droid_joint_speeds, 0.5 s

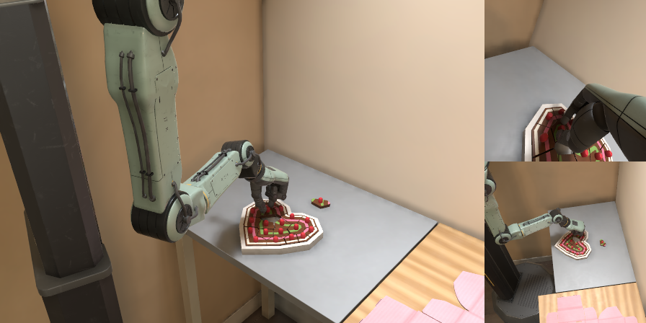R joints -40 -9 96 -17 -54 28, 435 257 847, 0 0 -100, 95 30 0, 5, tips 19 38 148, 21 72 150, 8 54 76, -14 52 67. Torso joints 823. Camera -115 -803 1719, 35 78 -52, 90 -43 -4

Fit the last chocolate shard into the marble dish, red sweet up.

[0.01, 0.01, 0.10, 0.00, -0.11, 0.01, 0.92, 0.002, -0.002, 0.002, 0.000, 0.005, 0.000, -0.002, -0.003, 0.025, 0.000, -0.006, 0.022, 0.000]
